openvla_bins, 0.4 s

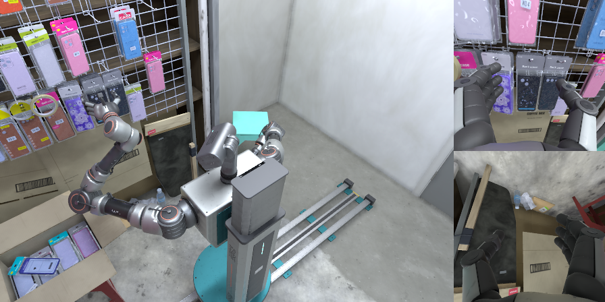R -137 193 1833, -62 41 67, -31 66 -69, 89, tips 0 -54 145, 23 52 147, 0 53 146, -23 53 146. L -523 -221 1266, -52 -62 59, 85 -35 38, 93, tips 0 56 145, 23 -54 147, 0 -55 146, -23 -54 146. Base. Camera 1937, 1 -72 -69

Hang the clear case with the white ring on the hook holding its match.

done
